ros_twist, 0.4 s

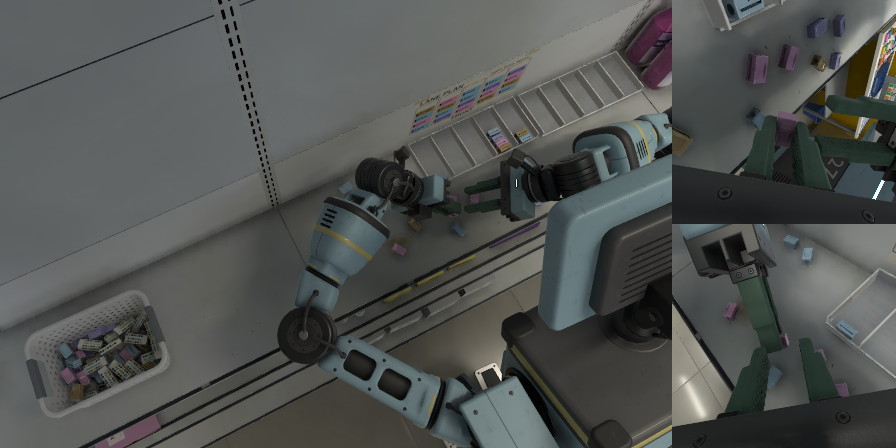R 431 43 1098, 37 64 -67, 85 -53 -3, 30. L 439 81 1071, -36 -66 -66, -36 -56 75, 16. Base. Camera 177 485 2136, 30 -16 -94, -44 -90 1

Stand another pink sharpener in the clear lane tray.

right_twist: {linear: {x: -0.011, y: 0.015, z: 0.004}, angular: {x: 0.03, y: -0.07, z: 0.06}}
right_gripper: {position: 0.030}
left_twist: {linear: {x: 0.003, y: -0.002, z: 0.000}, angular: {x: 0.01, y: 0.06, z: 0.04}}
left_gripper: {position: 0.012}
cmd_vel: {linear: {x: 0.000, y: 0.000}, angular: {z: 0.000}}
